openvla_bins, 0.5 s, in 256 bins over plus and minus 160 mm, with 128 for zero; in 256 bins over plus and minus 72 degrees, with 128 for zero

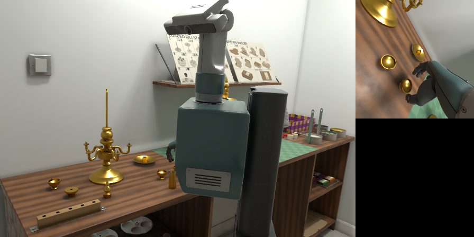R 0 198 1345, 9 91 41, -81 -17 56, 58, tips 15 11 124, 23 84 125, 6 84 125, -10 40 66, -21 39 59. Base. Camera 534, 5 -98 -21

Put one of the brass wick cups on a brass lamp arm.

127 148 132 128 128 128 127 128 134 128 128 124 128 128 124 128 128 128 127 128 128 128 128 128 128
